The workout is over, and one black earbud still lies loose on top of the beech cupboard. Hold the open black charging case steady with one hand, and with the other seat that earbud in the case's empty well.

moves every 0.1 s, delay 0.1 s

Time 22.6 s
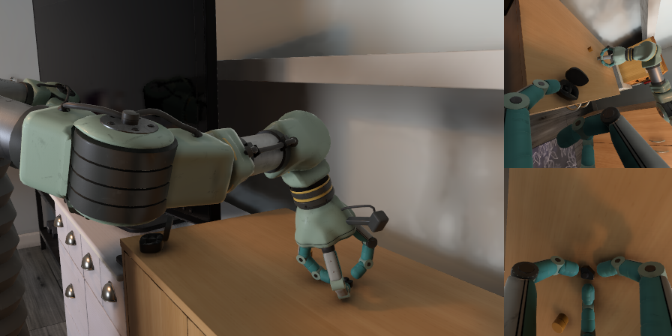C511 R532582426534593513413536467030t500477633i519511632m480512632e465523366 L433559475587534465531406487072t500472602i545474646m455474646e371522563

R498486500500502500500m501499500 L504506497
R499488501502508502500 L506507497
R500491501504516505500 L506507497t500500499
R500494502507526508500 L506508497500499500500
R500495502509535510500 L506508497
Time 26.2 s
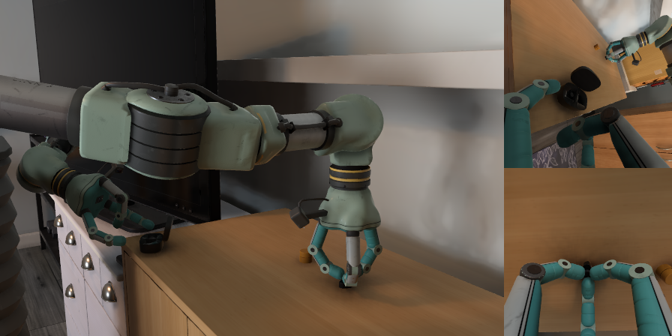C511 R533581427500600500502500600009t500486632i510506632m490506632e471518392 L442570471588534467532406487072t500471603i545474646m455474646e377529556

R498502500t500500501i500500501m500500501
R498502500t500500501i499500500m501500500 Lt500500499
R498498500t500501500i498499499m502499499
hold
hold
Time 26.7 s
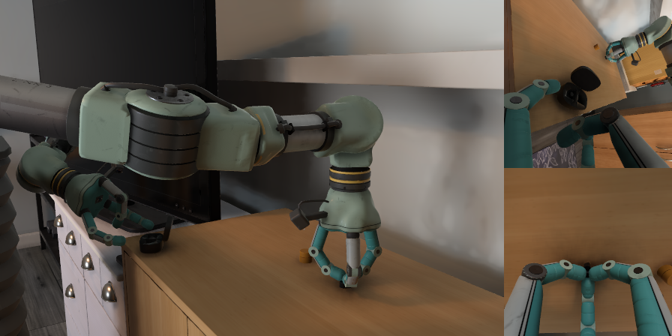C511 R533581427500600500502500600005t500489632i508505631m492505631e471518392 L442570471588534467532406487072t500471602i545474646m455474646e377529556

hold
hold
hold
L500500499
L503502499
L506504497
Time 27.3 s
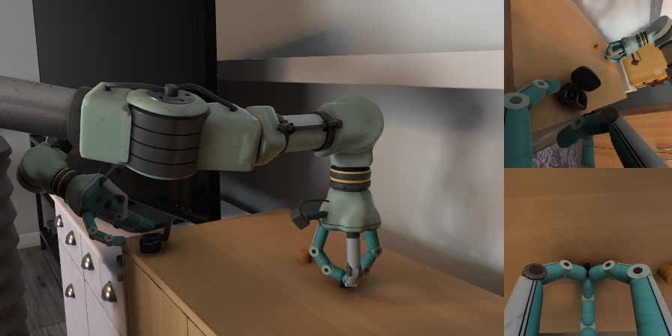C511 R533581427500600500502500600005t500489631i508505631m492504631e471518392 L443570471588534467532406487072t500471602i545474646m455474646e377530556

L508505497t500500501
L510506496
R497498500 L510505496
R497496500 L509504496
R497494500 L508502497t500500499
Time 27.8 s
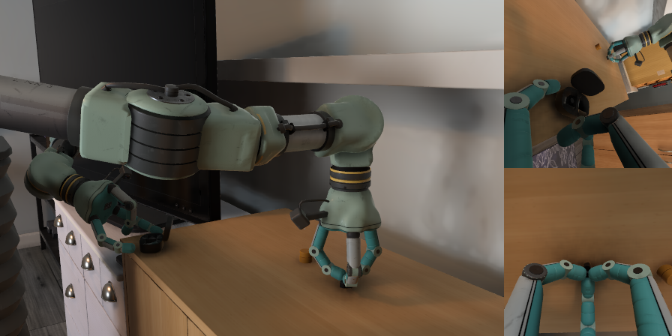C511 R533581427500600500502500600005t500489632i508505631m492504631e471518392 L447573469588534467532406487072t500471603i545474646m455474646e380531553

R498489500 L506501498
R498484500 L504500498
R498480500
R497478500
R497479500 Lt500500501
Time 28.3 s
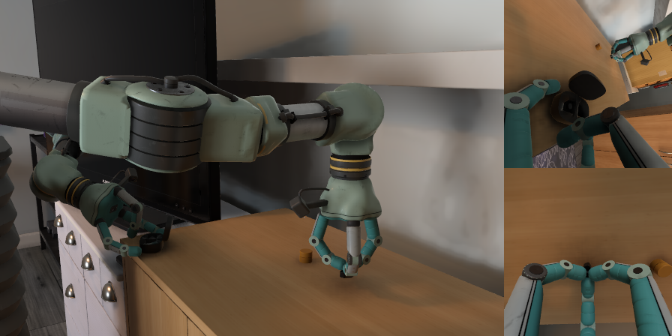C511 R533575427500600500502500600005t500489632i508505631m492504631e472515390 L450574468588534467532406487072t500471602i545474646m455474646e381531552

R498482500
R498488500 Lt500500499
hold
Lt500501500
Rt500501499 Lt500500501
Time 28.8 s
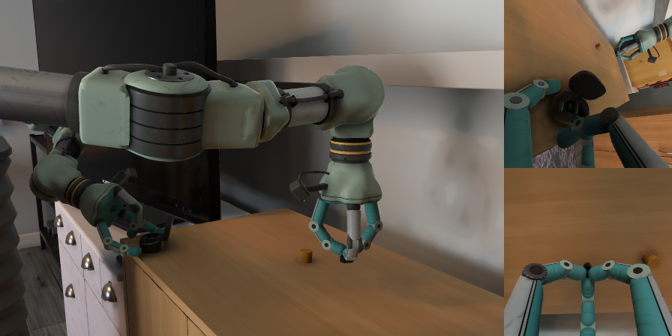C511 R533571427500600500502500600005t500489632i508505631m492504631e472512390 L450574468588534467532406487072t500472601i545474646m455474646e381531552

hold
hold
R498501501t500501500
R498504501 Lt500500499
R498509501
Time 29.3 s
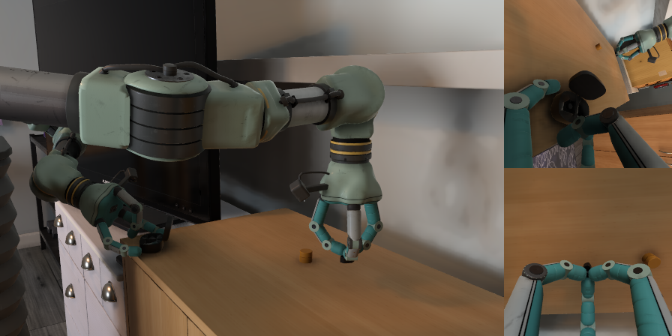C511 R533572427500600500502500600004t500489631i508505631m492505631e472513390 L450574468588534467532406487072t500471602i545474646m455474646e381531552

R498512500
R498514500 Lt500500501
R497514500
R497512500
R498511500
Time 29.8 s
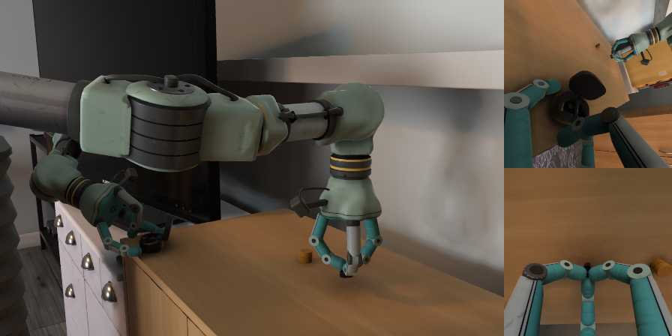C511 R533578427500600500502500600004t500489632i508505631m492505631e471516391 L450574469588534467532406487072t500471603i545474646m455474646e381531552

R498508500 Lt500500499
R498505500
hold
Lt500500501
hold
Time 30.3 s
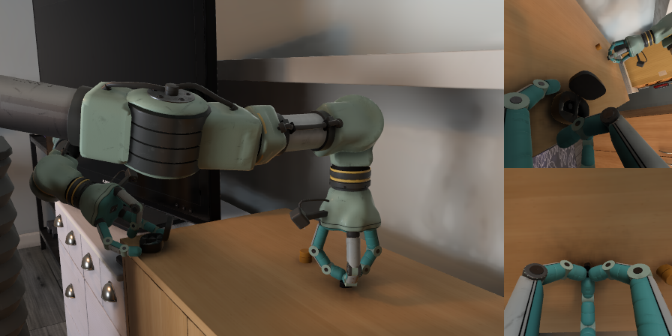C511 R533581427500600500502500600004t500489632i508505631m492505631e471518392 L450574469588534467532406487072t500471602i545474646m455474646e381531552

hold
Ri499499500m501500500
Rt500500499i499500500m501500500 Lt500500499
Rt500498500i501501500m499501500
Rt500497500i503502500m497501500
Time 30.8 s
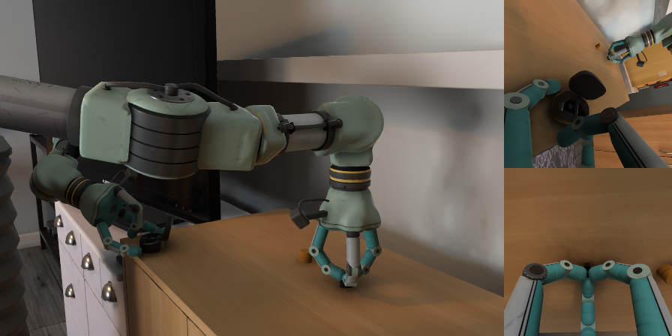C511 R533581427500600500502500600005t500488631i508505631m492505631e471518392 L450574469588534467532406487072t500471602i545474646m455474646e381531552

Rt500496501i504502500m496502500
Rt500491501i509505501m491505501 Lt500500501
Rm492505501
Ri506503501m494504501
Lt500500499
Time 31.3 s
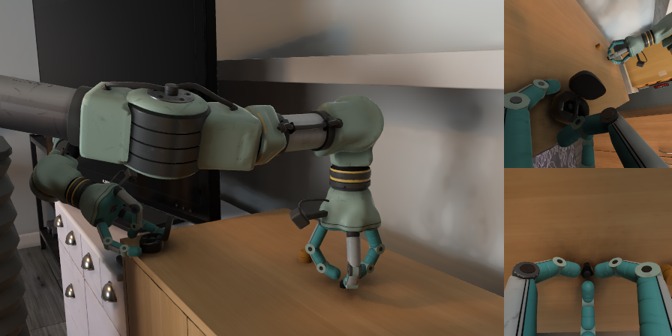C511 R533581427500600500502500600025t500479632i517510632m483510632e471518392 L450574469588534467532406487072t500471603i545474646m455474646e381531552

hold
Rm499500500
Rm499500500 Lt500500501
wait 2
R498497500
R498495500 Lt500500499
